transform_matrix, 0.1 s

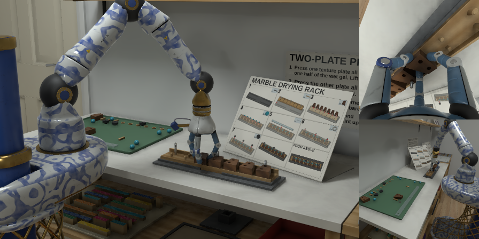R 388 -295 45, 1 1 -100, 97 25 1, 34, tips 0 -22 146, 23 14 146, -22 14 146. Base. Camera -956 -1117 597, 80 54 -26, 56 -83 -1
matrix: -0.247 0.969 0.010 0.388 0.969 0.247 0.010 -0.295 0.007 0.012 -1.000 0.045; gripper: 0.034; thumb: 0.000 -0.022 0.146; index: 0.023 0.014 0.146; middle: -0.022 0.014 0.146
base: 0.000 0.000 0.000

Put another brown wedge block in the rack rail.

matrix: -0.246 0.969 0.009 0.388 0.969 0.246 0.012 -0.295 0.009 0.012 -1.000 0.044; gripper: 0.032; thumb: 0.000 -0.023 0.146
